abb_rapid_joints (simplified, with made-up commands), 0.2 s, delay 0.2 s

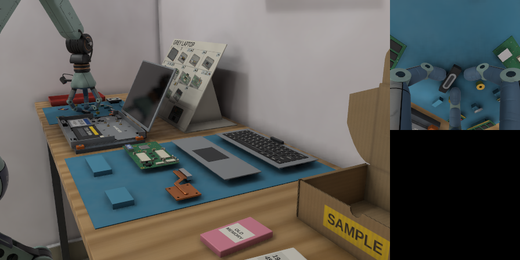R joints -39 25 109 -10 39 31, 339 295 8, 0 0 -100, 96 27 0, 32, tips 0 -24 133, 21 12 132, -20 12 132. Torso joints 210. Base. Camera 99 -1183 345, 41 87 -28, 90 -43 -2
MoveAbsJ [-39.3,24.8,109.0,-10.3,39.0,31.3], v10, fine, tool0;
g_MoveTo 31.6;
Set_thumb [0.0,-24.0,132.5];
Set_index [20.9,11.7,132.4];
Set_middle [-20.2,12.0,132.4];
Set_torso [210.5];
Set_base [0.0,0.0,0.0];

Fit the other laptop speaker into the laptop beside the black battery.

MoveAbsJ [-39.2,24.8,109.1,-10.3,38.9,31.3], v10, fine, tool0;
g_MoveTo 22.8;
Set_thumb [0.0,-19.0,132.5];
Set_index [16.9,9.7,132.4];
Set_middle [-16.2,9.0,132.4];
Set_base [-0.1,-0.1,0.0];
